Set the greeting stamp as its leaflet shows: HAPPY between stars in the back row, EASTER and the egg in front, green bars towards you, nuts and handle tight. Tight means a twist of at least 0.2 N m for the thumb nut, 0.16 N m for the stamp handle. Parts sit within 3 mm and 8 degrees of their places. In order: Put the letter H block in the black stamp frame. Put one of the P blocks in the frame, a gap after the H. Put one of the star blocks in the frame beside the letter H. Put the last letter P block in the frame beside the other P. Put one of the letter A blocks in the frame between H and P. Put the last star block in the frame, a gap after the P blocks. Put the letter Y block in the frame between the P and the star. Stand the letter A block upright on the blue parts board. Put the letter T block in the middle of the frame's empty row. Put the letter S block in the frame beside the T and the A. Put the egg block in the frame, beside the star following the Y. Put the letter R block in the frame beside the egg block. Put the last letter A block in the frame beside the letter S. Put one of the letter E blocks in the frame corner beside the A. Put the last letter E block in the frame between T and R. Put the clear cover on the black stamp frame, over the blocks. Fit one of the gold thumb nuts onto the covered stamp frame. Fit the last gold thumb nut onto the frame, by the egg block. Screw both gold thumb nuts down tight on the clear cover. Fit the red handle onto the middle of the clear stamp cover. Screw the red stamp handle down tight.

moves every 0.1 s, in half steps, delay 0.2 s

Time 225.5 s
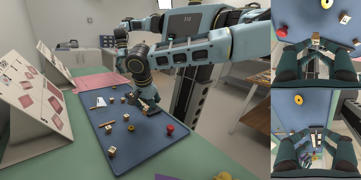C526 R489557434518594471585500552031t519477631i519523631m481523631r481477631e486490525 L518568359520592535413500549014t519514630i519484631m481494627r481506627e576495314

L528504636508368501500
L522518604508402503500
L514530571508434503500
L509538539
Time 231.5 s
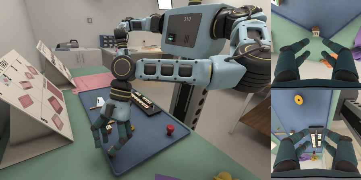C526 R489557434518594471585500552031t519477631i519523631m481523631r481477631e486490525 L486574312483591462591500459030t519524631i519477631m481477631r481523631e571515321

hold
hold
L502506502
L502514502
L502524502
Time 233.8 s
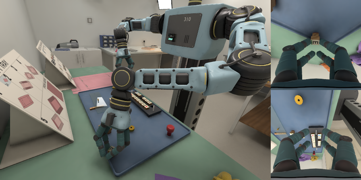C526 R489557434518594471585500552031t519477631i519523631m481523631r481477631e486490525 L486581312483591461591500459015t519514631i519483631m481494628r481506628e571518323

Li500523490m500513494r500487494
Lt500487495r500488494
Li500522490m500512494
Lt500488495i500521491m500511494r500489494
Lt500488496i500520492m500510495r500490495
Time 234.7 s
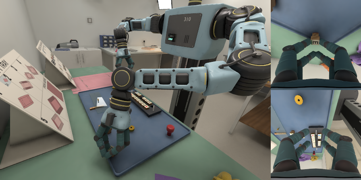C526 R489557434518594471585500552031t519477631i519523631m481523631r481477631e486490525 L486581312483591461591500459014t519513631i519483631m481494628r481506628e571518323

L505438507500506500500t500491497i500515494m500506497r500494497
L515430526500522500500
L530436553500546500500t500492497i500514495m500505498r500495498
L546452587500576500500
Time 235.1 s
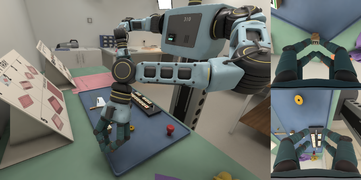C526 R489557434518594471585500552031t519477631i519523631m481523631r481477631e486490525 L486575313482590462590500457015t519514631i519483631m481494628r481506628e571516322

L564472619500604500500i500513495m500504498r500496498
L577486644500624498500t500492497
L587496657502636498500i500512496
L590500665502640498500
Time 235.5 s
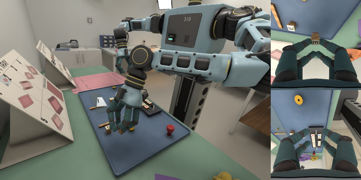C526 R489557434518594471585500552031t519477631i519523631m481523631r481477631e486490525 L493567327467590472565500424015t519514631i519483631m481494629r481506628e581513317

L594500666502642498500e563476485
L596500668502642498500
L598500668502642500500
L597504660504636500500
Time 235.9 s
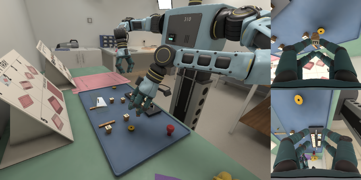C526 R489557434518594471585500552031t519477631i519523631m481523631r481477631e486490525 L506567353458591501496499400015t519514631i519483631m481494629r481506628e594511314

L589508645504624500500
L574518616502600500500
L552532581502570500500
L532540547502542500500
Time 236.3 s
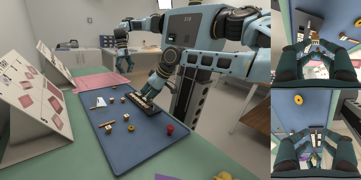C526 R489557434518594471585500552031t519477631i519523631m481523631r481477631e486490525 L520568377469591528432499427015t519514631i519482631m481494629r481506628e596510313

L517542522
L509532509
L506520503
hold
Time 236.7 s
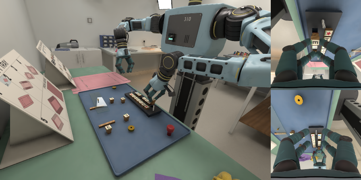C526 R489557434518594471585500552031t519477631i519523631m481523631r481477631e486490525 L525574385477591535416500445015t519514631i519482631m481494629r481506628e594513314

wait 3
L500500500
L500502500
L500508500
L502512500
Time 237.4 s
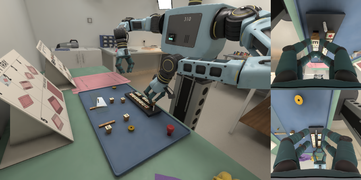C526 R489557434518594471585500552031t519477631i519523631m481523631r481477631e486490525 L526575386477591536416500446015t519514631i519482631m481494629r481506628e594514315

L502518500e496500500
L502518500
L502518500
L502514500
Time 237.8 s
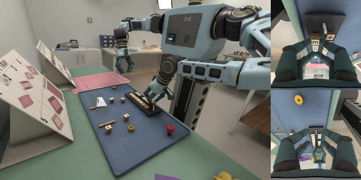C526 R489557434518594471585500552031t519477631i519523631m481523631r481477631e486490525 L525577385477591536416500446015t519514631i519482631m481494629r481506628e594515315

hold
hold
hold
hold
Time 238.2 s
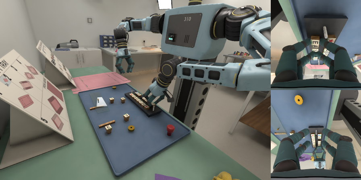C526 R489557434518594471585500552031t519477631i519523631m481523631r481477631e486490525 L525580385477591536416500446015t519514631i519482631m481494629r481506628e594515315

R500500484500508500500 Lt500494498i500510497m500503499r500497499
R498500462500516500500 Lt500498499i500503499m500501499r500499499
R493498424498532500500e450494435 L500500500t500501500i500499500m500499500r500501500
R487498389498546500500e434490403 Lt500503500i500497500m500497500r500503500
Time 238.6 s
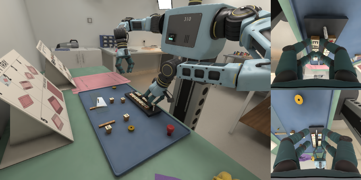C526 R489557433518594470586500551031t519477631i519523631m481523631r481477631e486490525 L526580385477591536416500446015t519514631i519482631m481494629r481507628e594515315

R484498359496560500500 Lt500505500i500495500m500495500r500505500
R484498341496568500500 L502498500t500509500i500492500m500488502r500512502
R485498333494572501500 L504486500t500507500i500495500m500487502r500512502
R484496331492574501500 L502468500t500507501i500499500r500510502
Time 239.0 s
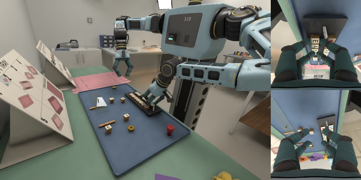C526 R486557416510594467596500528031t519477631i519523631m481523631r481477631e477489512 L525580385477591536416500446022t519517631i519479632m481490629r481510628e593515315

R484496329492574501500e476506328 L502442500m500493501r500507501
R484496331492574501500e492506330 L502420498
R484496331492574503500 L509404487500500498500t500499500
R485496333492574503500 L517402470498500498500
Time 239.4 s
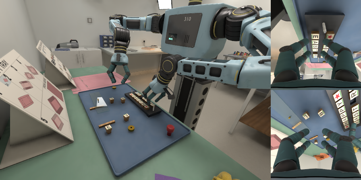C526 R483557389496593464599500489031t519477631i519523631m481523631r481477631e469490486 L525574385477591536416500446032t518524631i519476632m481479631r481521631e594514315

R487496332493574505500 L531414438496502496500
R487498334493574505500 L546434406493504495500
R488510342493570505500 L555460383491504493500
R489526356494564505500 L558478376491504493500
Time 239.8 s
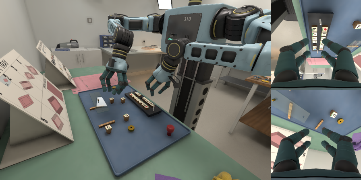C526 R479557362481592467587500451031t519477631i519523631m481523631r481477631e472492458 L528560379478591534416500446031t518523631i519476632m481477631r481523631e598507312

R493544388494552505500 L550492396
R495560424494536505500 L537498423493502495500
R497570460496522504500 L521500457
R496572484 L510498481
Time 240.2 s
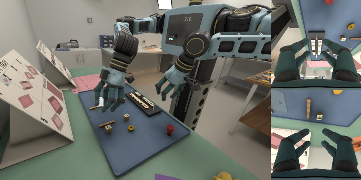C526 R477561340470592474566500425031t519477631i519523631m481523631r481477631e488497433 L537556361481593531415500447030t518523631i519476632m481477631r481523631e615497312

R498562498
R498548502
R500530504 L502500502
hold
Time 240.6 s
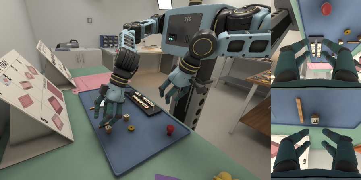C526 R477572337467591475561500421031t519477631i519523631m481523631r481477631e497503425 L538556357482594529415500448030t518523631i519476632m481477631r481523631e619495313

hold
hold
hold
hold
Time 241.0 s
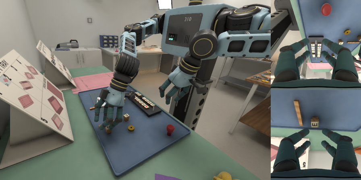C526 R477575336466591475561500421031t519477631i519523631m481523631r481477631e499505425 L539557356482594529415500448030t518523631i519476632m481477631r481523631e619495313

hold
R501498506
L498498504
R499498506
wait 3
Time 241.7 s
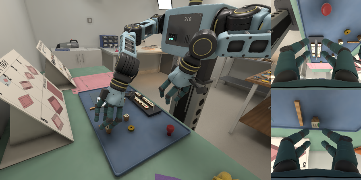C526 R477575337466591475561500421031t519477631i519523631m481523631r481477631e498505425 L538556357482594529415500448030t518523631i519476632m481477631r481523631e619495313

R502504504498502500500
R503512506498504500500
R503522506
R503526506
R502526504500502500500
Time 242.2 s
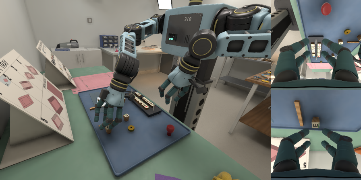C526 R477576337466591474561500420031t519477631i519523631m481523631r481477631e498505425 L538556357482594529415500448030t518523631i519476632m481477631r481523631e618495313

R500522504
hold
hold
hold
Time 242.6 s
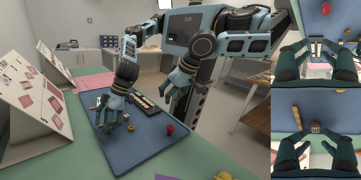C526 R477580337466591475559500420031t519477631i519523631m481523631r481477631e500507425 L538556357482594529415500448030t518523631i519476632m481477631r481523631e618495313

hold
Rt500506500i500494500m500495500r500505500
R502500504t500510500i500490500r500510500
Rt500505500i500495500m500495500r500507500
Rt500505500i500495500m500495500
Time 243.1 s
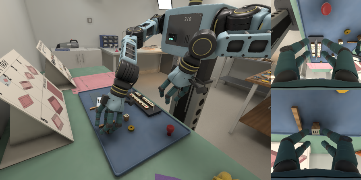C526 R477581337466591475559500419029t519478631i519522631m481522631r481478631e501508424 L538556357482594529415500448030t518523631i519476632m481477631r481523631e618495313

Rt500499500i500501500m500495500r500503500
Rt500505498i500492497m500493497r500507497
Rt500515493i500477489m500479490r500521490
R500498502t500524488i500465480m500469481r500531481
